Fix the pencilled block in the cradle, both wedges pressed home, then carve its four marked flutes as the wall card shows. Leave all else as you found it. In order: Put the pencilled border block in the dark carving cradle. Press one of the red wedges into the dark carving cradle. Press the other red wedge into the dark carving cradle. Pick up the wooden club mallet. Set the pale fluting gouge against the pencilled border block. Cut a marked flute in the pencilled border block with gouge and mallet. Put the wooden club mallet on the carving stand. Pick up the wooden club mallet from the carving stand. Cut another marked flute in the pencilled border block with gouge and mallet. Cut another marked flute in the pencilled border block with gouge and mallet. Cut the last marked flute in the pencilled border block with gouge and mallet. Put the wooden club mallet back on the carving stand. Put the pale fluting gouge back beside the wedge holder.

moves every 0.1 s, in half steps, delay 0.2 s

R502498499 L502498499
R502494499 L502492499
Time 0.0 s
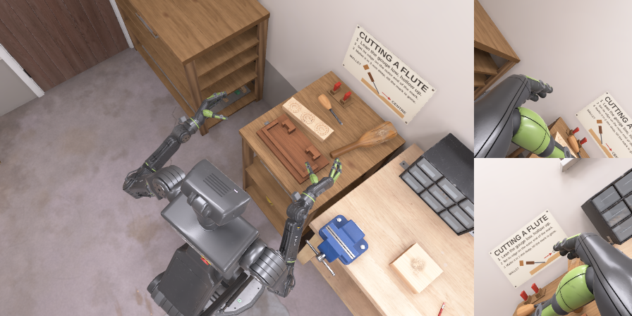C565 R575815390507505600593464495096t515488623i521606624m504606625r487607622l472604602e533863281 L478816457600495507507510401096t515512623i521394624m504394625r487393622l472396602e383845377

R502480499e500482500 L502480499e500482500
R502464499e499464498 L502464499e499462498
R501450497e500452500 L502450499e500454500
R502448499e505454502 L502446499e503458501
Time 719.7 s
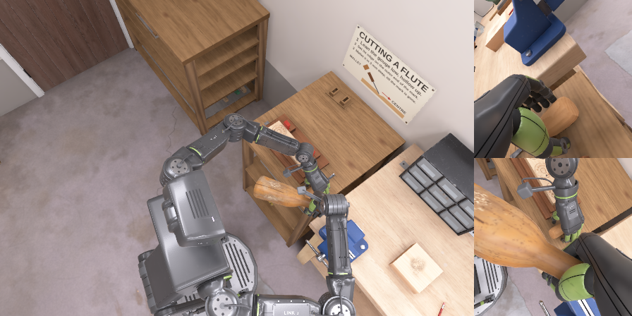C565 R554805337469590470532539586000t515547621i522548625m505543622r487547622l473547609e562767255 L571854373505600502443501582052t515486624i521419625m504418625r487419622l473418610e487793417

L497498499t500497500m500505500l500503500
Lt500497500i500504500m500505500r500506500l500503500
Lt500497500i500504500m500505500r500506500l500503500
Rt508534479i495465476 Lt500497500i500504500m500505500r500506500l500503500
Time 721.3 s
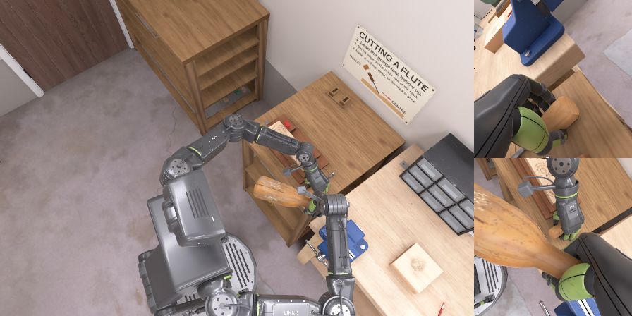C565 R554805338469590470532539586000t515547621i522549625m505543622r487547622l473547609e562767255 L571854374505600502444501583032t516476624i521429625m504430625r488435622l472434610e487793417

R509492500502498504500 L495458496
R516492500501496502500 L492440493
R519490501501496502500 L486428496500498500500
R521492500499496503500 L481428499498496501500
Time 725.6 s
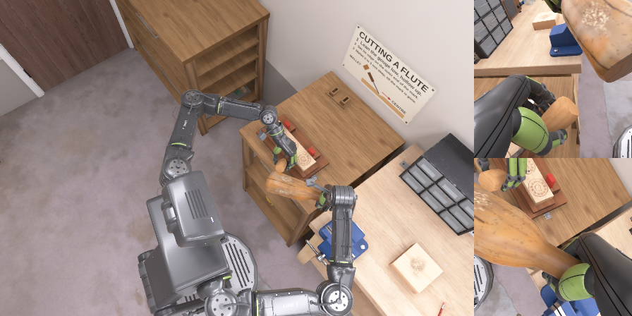C565 R567811347476592470541538583000t515547621i522548625m505543622r487547622l473547609e561768266 L536827393485591462411504546032t515476624i521429625m504430625r487435622l472434610e449780436

R448408374503462526500i495468477l501497499e518474390 Lt509461486i499518495m501511497r501507498
R446404358502460524500i495466476e514470395
R467446422503476514500i495464475e503490455 Lt508461485i499518494
R489482483502494508500
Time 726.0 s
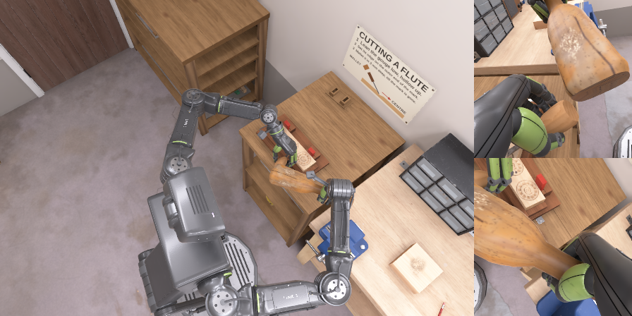C565 R567811347475592469538539584000t515547621i522548625m505542621r487547622l473547609e561768264 L537828394485591462411504546032t511479624i521431625m504431625r487434622l473434610e449780436

hold
R499496507 Li500521494m500511496r501505499
hold
hold
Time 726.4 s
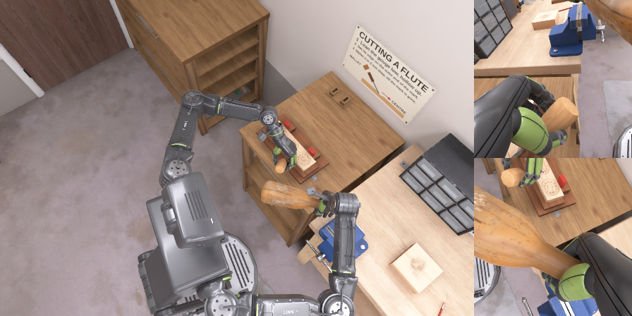C565 R563805338474591467527540588000t515547621i522548625m505543622r487547622l473546608e562767258 L536827393485591462411504546032t515477624i520429625m504431626r487435622l473434610e449780436

Lt503463486i500522493r500503499
L497496495
R499494494 L497496495
R499494494
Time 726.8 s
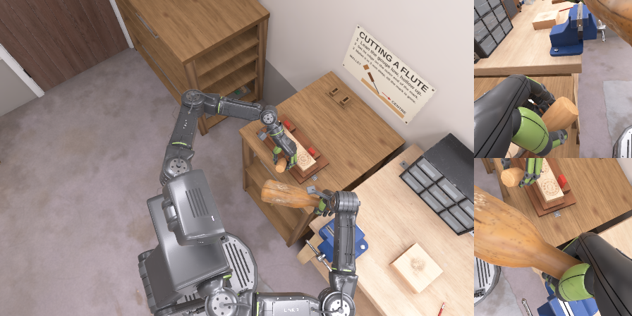C565 R563805338474591467527540588000t515547621i522548625m505543622r487547622l473546608e562767257 L536827393485591462411504546032t515477624i520429625m504431626r488435622l473434610e449780436

hold
hold
L502492495
L503490494
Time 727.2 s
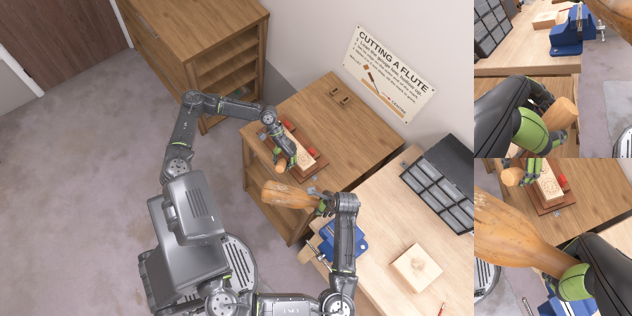C565 R563805337474591467527540588000t515547621i522548625m505543622r487547622l473546608e562767257 L536827393485591462411504546032t515477624i520429625m504431626r487435622l473434610e449780436

L503494494
L502502495
hold
hold
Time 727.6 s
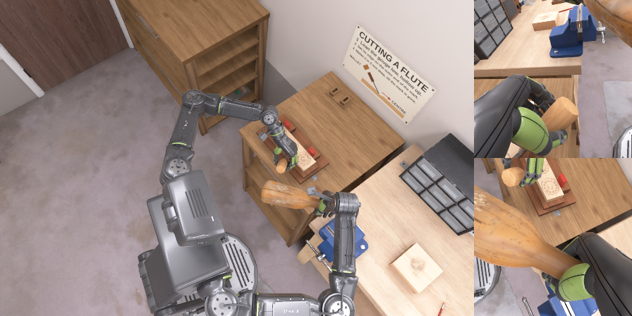C565 R563805337474591467527540588000t515547621i522548625m505543622r487547622l473546608e562767257 L537826392485591462411504546032t515477624i520429625m504431626r487435622l473434610e450780436

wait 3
L500498500
L499498503
hold
hold
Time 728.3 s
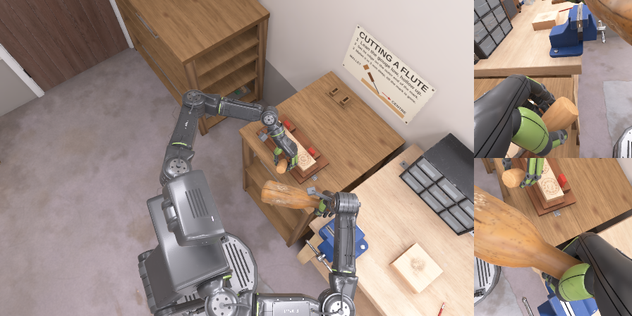C565 R563805337474591467527540588000t515547621i522548625m505543622r487547622l473546608e562767257 L537827392485591462411504546032t515477624i520429625m504431626r487435622l473434610e450780436

hold
R529528550504514495500 L498498496
R559562602508530485500
R563578625505540479500 L499500498
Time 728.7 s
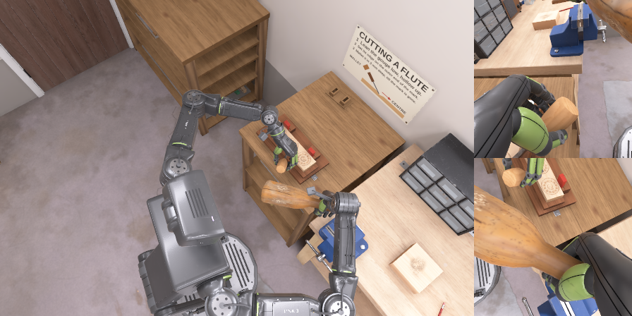C565 R563805337474591467527540588000t515547621i522548625m505543622r487547622l473546608e562767257 L537827393485591462411504546032t515477624i520429625m504431626r487435622l473434610e450780436

R543560602506536481500
R491484484505496504500
R450408366503458526500t509536479i495469478e519476388 L496490480497502499500t509461485i501519494r501507498
R452404356500460525500i495467477
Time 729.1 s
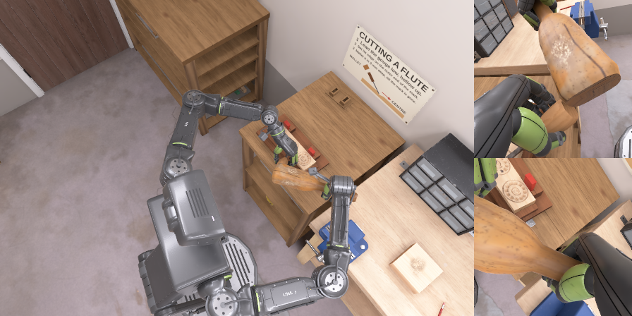C565 R574819359480594473549534581000t514545621i521545623m505542621r487547622l473549609e559771276 L538828394485592463411504545032t510478624i520431625m503431625r487434622l473434610e450780436

R472450427503480514500t508534479i495464475 L499494489t505461485i500520494r500505498
R492486486501496506500 Lr500504499
hold
Lt503462485
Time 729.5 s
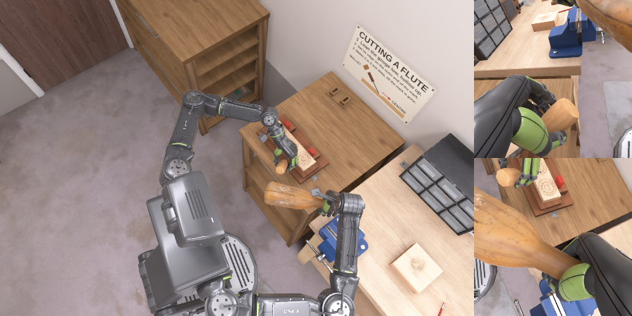C565 R567805337476592468524538589000t515547621i522548625m505543621r487547622l473546608e562767257 L537827391485591462411504546032t513478624i521430625m504432625r487435622l473434610e450780436

hold
hold
hold
L497496495t502462486m501511496
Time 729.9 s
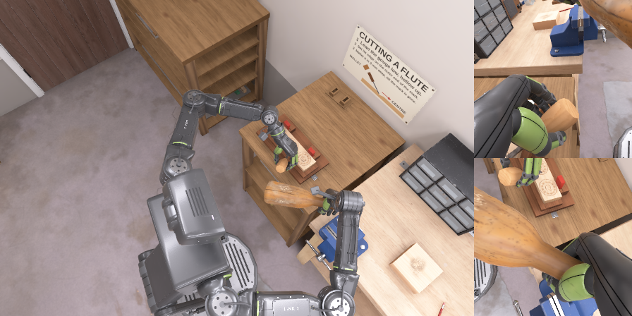C565 R567806339476591467524539589000t515547621i522548625m505543621r487547622l473546608e562767258 L537828393485591462411505546032t513478624i521430625m504431625r487435622l473434610e450780436

L497496495
hold
hold
hold
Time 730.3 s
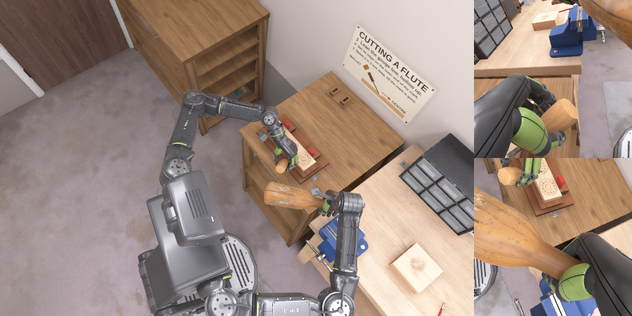C565 R567805338476591467524539589000t515547621i522548625m505543621r487547622l473546608e562767258 L537827392485591462411505546032t511478624i521430625m504431625r487434623l473434610e450780436

L496490497499496503500r501506498
L496486500500492504500
L496486500500490504500
L496492500498490505500t503463486r501507497
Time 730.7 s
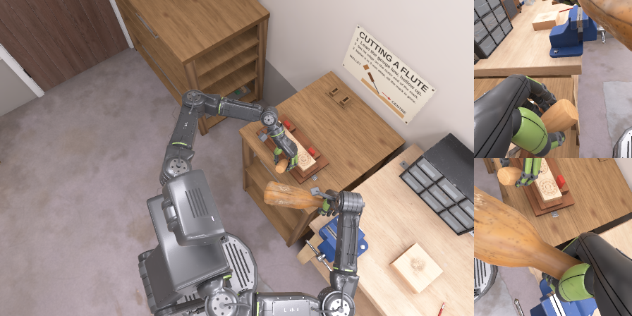C565 R567806338476591467524539589000t515547621i522548625m505543621r487547622l473546608e562767258 L537827392485591461411504545032t511478624i521430625m504431626r487434623l473434610e450780436

L496494500499492507500
L496494502499492507500
L496498500
L497504499
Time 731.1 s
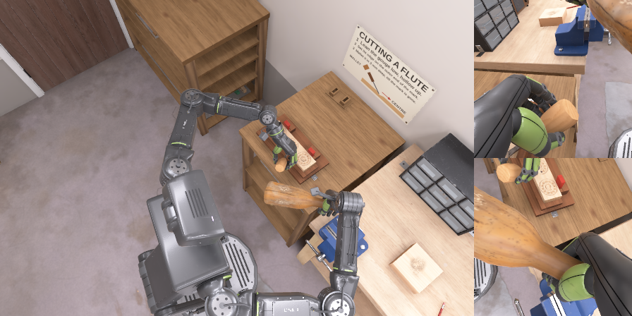C565 R567805338476591467524539589000t515547621i522548625m505543621r487547622l473546608e562767258 L536825392483590460408500538032t511478624i521431625m504431625r488434622l473434610e449779436

L498504496r501506498
hold
hold
hold
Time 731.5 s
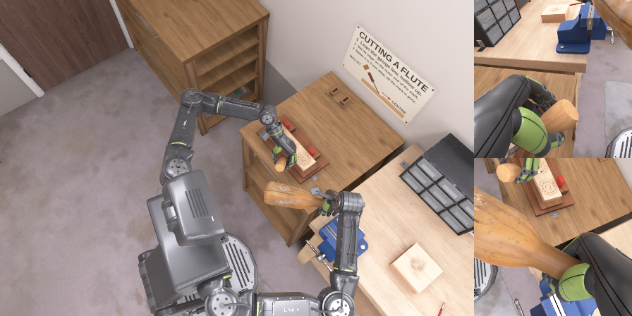C565 R567806338476591467524539589000t515547621i522548625m505543621r487547622l473546608e562767258 L536826393483590459407499536032t510478624i521431625m504431625r488433622l473434610e448779436

hold
hold
L498498501
L499498503
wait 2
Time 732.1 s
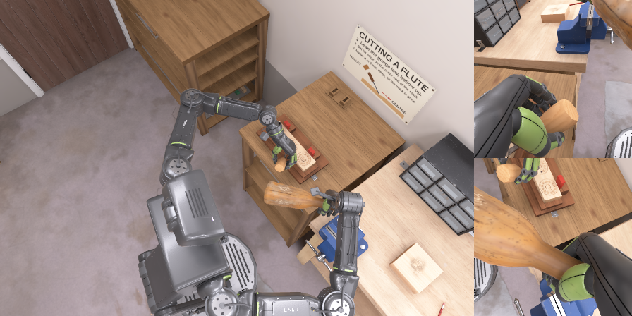C565 R567805338476591467524539589000t515547621i522548625m505543621r487547622l473546608e562767258 L536826393483590459407499537032t510478624i521431625m504431626r488433622l473434610e448779436

hold
L499492494
L500490491
L500494491
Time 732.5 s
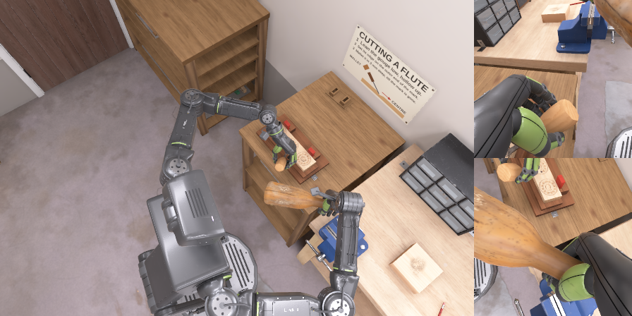C565 R567806338476591467524539589000t515547621i522547625m505543621r487547622l473546608e562767258 L536826393483590459407499537032t510478624i521431625m504431626r488433622l473434610e448779436

L501502493
hold
hold
hold
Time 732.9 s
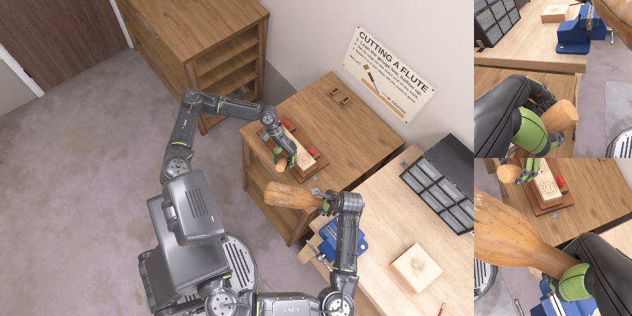C565 R567805338476591467524539589000t515547621i522547625m505543621r487547622l473546608e562767258 L537826392483590459407499537032t510478624i521431625m504431626r488433622l473434610e449779436

L497492499
L497490499
L499494498
L499502498
hold
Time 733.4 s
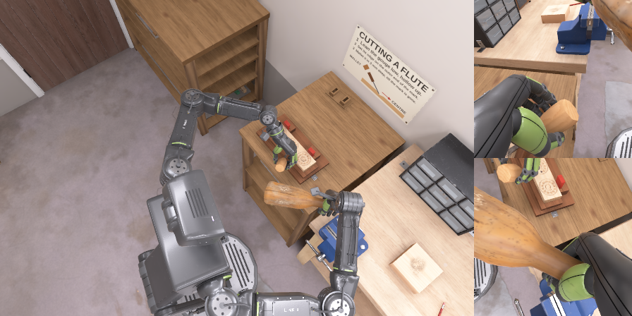C565 R567805338476591467524539589000t515547621i522547625m505543621r487547622l473546608e562767258 L536826393483590459407499537032t510478624i521431625m504431626r488433622l473434610e449779436

hold
hold
R510522544500524496500 L498498496
R526550590500548487500 L497498495
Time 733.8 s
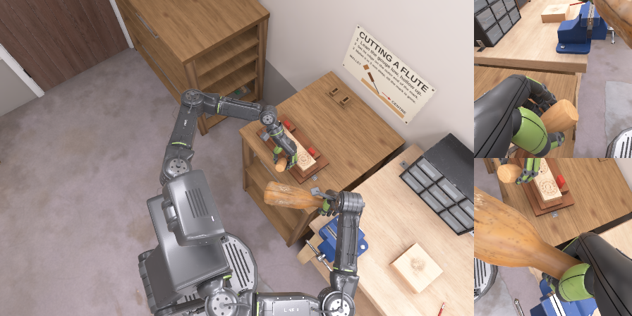C565 R567806338476591467524539589000t515547621i522547625m505543621r487547622l473546608e562767258 L537826393483590459407499537032t510478624i521431625m504431626r488433622l473434610e449779436

R538568616501554481500
R533554596503540485500
R490482485504496507500
R449406371503460526500t509536479i496470478e519476388 Lt516461487i499516494r500506498
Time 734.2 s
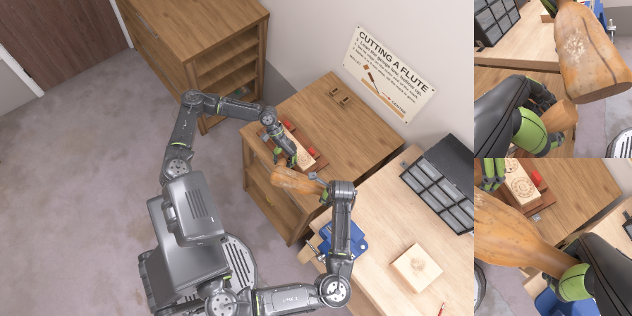C565 R572815354477593472550537579000t514547621i522547624m505543621r487547622l473546608e560769272 L536827393483590460407499536032t508478624i521431625m504431625r488433622l473434610e449779436

R449404359502460524500i495468477l500499500 L497492481
R470448428503480514500t509534479 Lt511461486i499518494
R492482486502496508500
Ri495465475 L501502511500498500500t505462486i499521493r500503499
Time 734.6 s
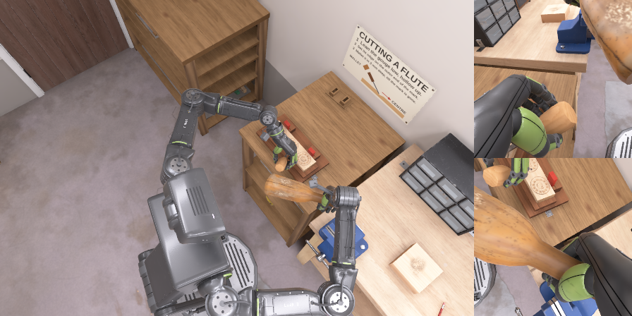C565 R566806340474591467531541586000t514547621i522547624m505543621r487547622l473547608e562766259 L536827392483590459407499537032t508478624i521431625m505431625r488433621l473434610e449779437

hold
Lt505462486
L496494493
R497494490 Lt505463487r501504499
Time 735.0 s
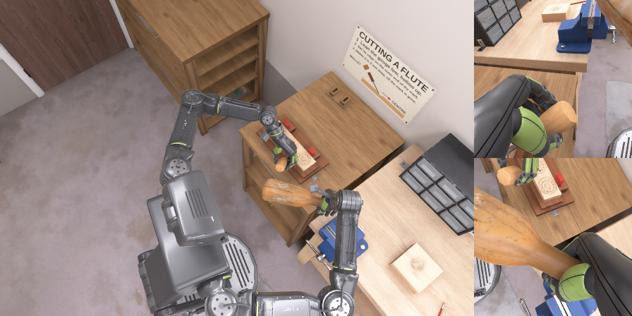C565 R565804339473590466528541587000t515547621i522547624m505543621r487547622l473547609e562766259 L537827393483590459407499536032t506478623i521431625m505431625r487432621l473434610e449780436

hold
L497496495
hold
L498496496t508464487i500519494
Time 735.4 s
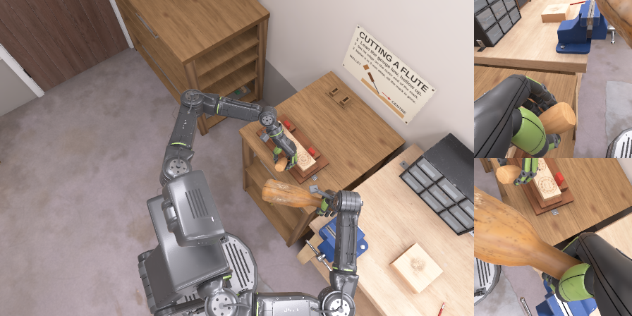C565 R565804337473590466528541587000t515547621i522547624m505543621r487547622l473547609e562766258 L536827392483590460407499536032t503478623i521432625m505430626r487430622l473434610e449779436

hold
hold
L498494496499496503500
L498492496497492506500
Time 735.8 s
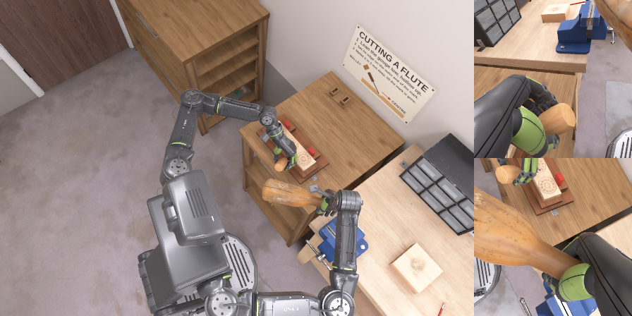C565 R565804338473590466528541587000t515547621i522547624m505543621r487547622l473547609e562766258 L536827392483590459407499536031t501477623i522433625m505430626r488430622l473434610e449779436

L499492498497490506500
L499492498497490506500
L498492496497490506500t508464488i498517495
L498492496497490506500
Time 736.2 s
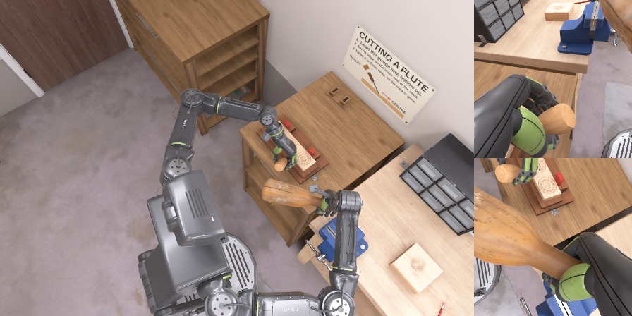C565 R565804338473590466528541587000t514547621i522547624m505543621r487547622l473547609e562766258 L536826392482588457405496531031t501477622i522433625m505430626r488429622l473434610e448779437

L498498496497494504500
L498504496
hold
hold
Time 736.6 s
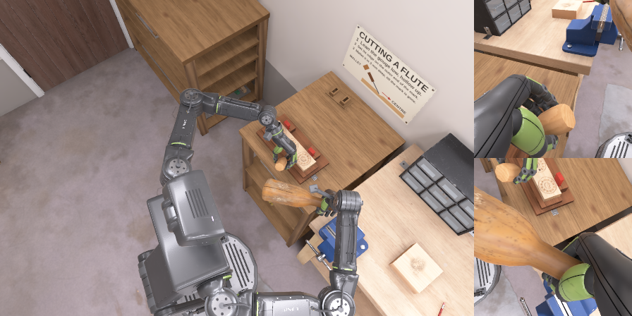C565 R565804338473590466528541587000t514547621i522547624m505543621r487547622l473547609e562766258 L536825392481586453404493525031t500477622i521433625m505430626r488429622l473434610e448779437

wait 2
L499498498
L498500501
L498500501
L500498500
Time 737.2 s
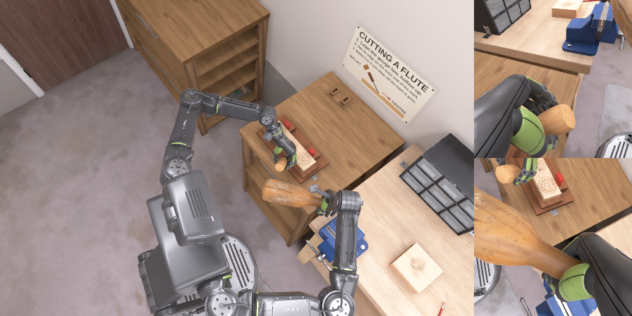C565 R565804338473590466528541587000t514547621i522547624m505543621r487547622l473547609e562766258 L536826392481586453404493526031t500477622i521433625m505430626r488429622l473434610e448779437

hold
hold
L498496496
L498490496498498501500
L497486495497496504500
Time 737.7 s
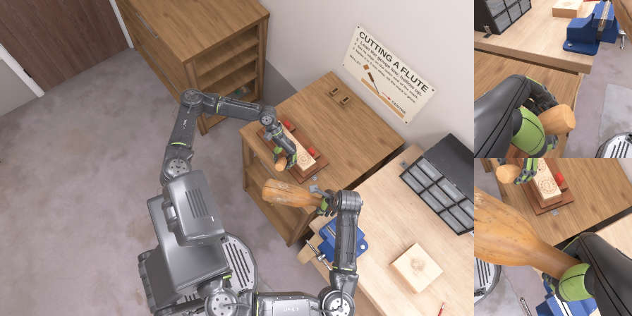C565 R565804338473590466528541587000t514547621i522547624m505543621r487547622l473547609e562766258 L536826392481586453404493526031t500477622i521433625m505430626r488429622l473434610e448779437

L497488495497494504500
L497494495499494503500
L497500495
L498504496
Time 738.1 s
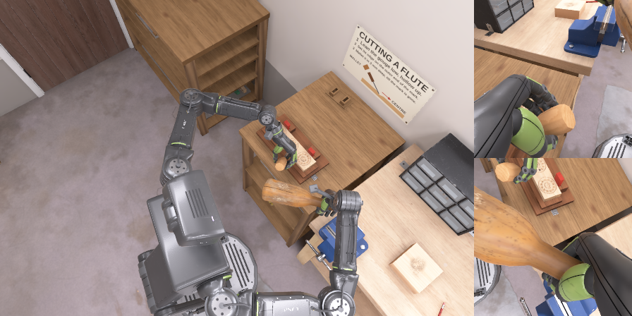C565 R565804338473590466528541587000t514547621i522547624m505543621r487547622l473547609e562766258 L536825392481585451403491522031t499477622i521433625m505430626r488429622l473434610e448779437

L498504496
hold
hold
hold
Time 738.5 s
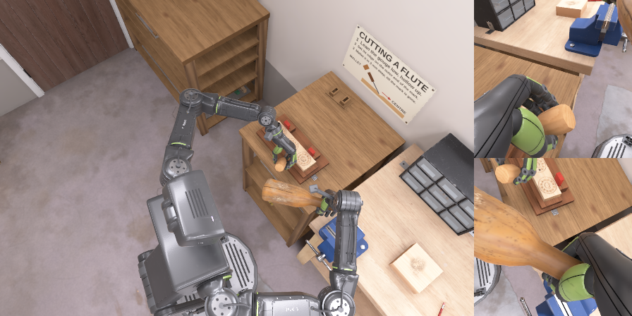C565 R565804338473590466528541587000t514547621i522546624m505543621r487547622l473547609e562766258 L536826392481585451403491522031t499477622i521433625m505430626r488429622l473434610e448779437

R512524543504522495500
R527554588504542486500 L498498496t511464488i499518493m500513495
R539572611504548482500
R536558592505538484500
R492484486506496506500
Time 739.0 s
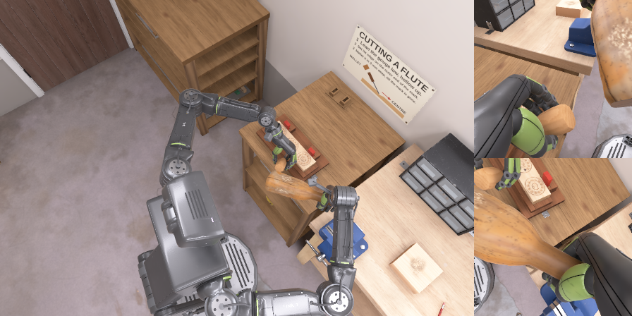C565 R568810347473592471543539582000t514547621i522546624m505543621r487547622l473547609e561768265 L536826391481585451403491522031t499477622i521433625m505430626r488429622l473434610e448779437

R446406375504460528500t509536479i496470478l501497499e517474393 Lt518463489i500513495m500511496l501504499
R447404363502462524500l501499499e512472400 Lt521462489m500510497r500506498l501503499
R468446428503480514500t509534479i495466476 Li499515495l500501500
R491484484i495467476 Lt514462487r500504499
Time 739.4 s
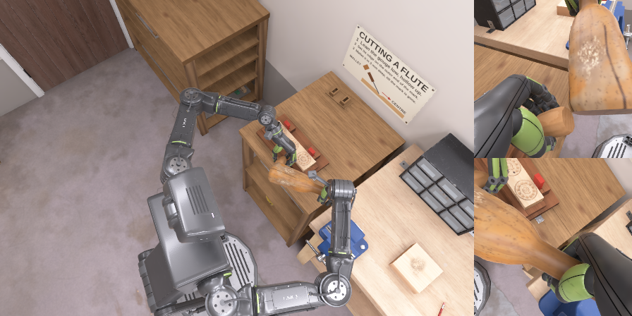C565 R567810347472591470540540583000t514547620i521546624m505542621r487547622l473547609e561768264 L536826392481585451403491522030t497478622i522435624m505431625r488429622l472434609e448779437

L500502509t510462487i498519494r500503500
Lt508462487
Lt508463487m500512496
Lt507463487r501504499
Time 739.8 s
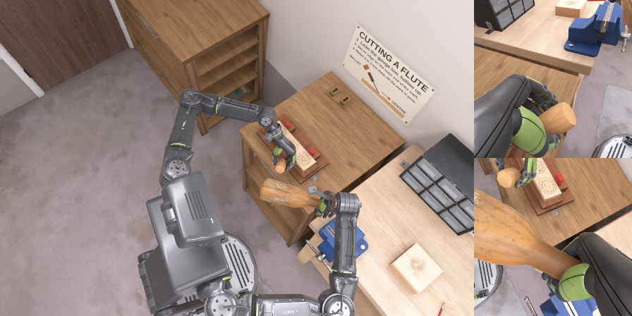C565 R563804337471590467530541586000t514547621i521546624m505543621r487547622l473547608e562766257 L536826391481585451403491522032t503478623i522432625m505430626r487430622l472435609e448779436

hold
R498494496 L497496495
L497496495t509464488
hold
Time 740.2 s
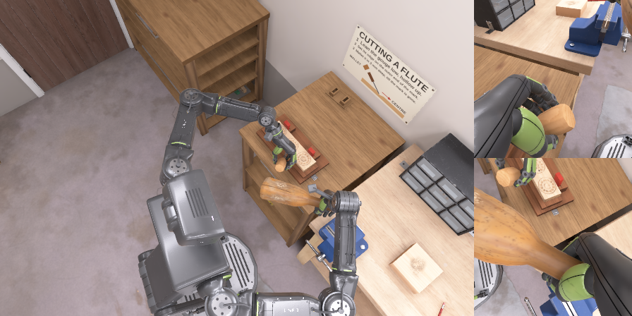C565 R563804337471590467531541586000t514547621i521546624m505543621r487547622l473547608e562766257 L536826391481585451403491522031t499477622i522433625m505430626r488429622l472435609e448779437

hold
Lt509465488l502501500
hold
L498496496
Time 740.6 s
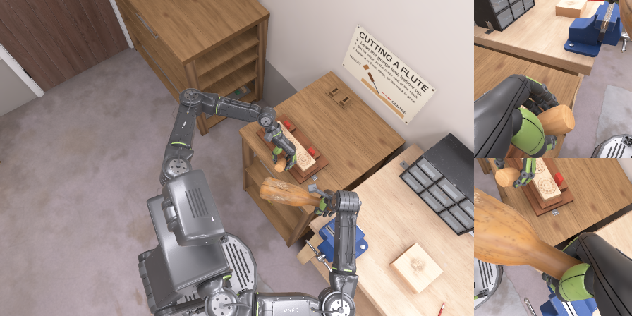C565 R563804338471590467531541586000t514547621i521546624m505543621r487547622l473547608e562766258 L536826391481585451403491522030t498477622i522434625m505430626r488428622l472434609e448779437

L498492496t508465489l501503499
L496490497
L496496497
L496502497
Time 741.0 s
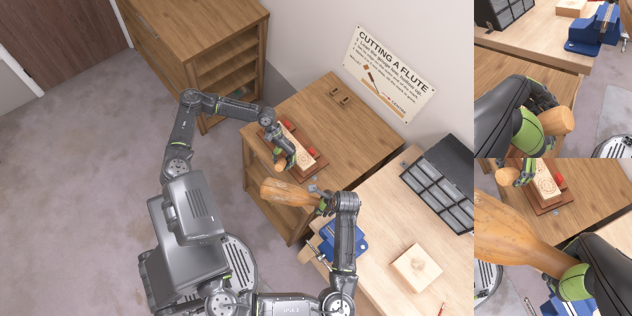C565 R563804338471590467531541586000t514547621i521546624m505543621r487547622l473547608e562766258 L536825391481585451403491522029t496477621i522434624m505430626r488428622l473434610e448778437

Li499514495l501502500
hold
hold
hold
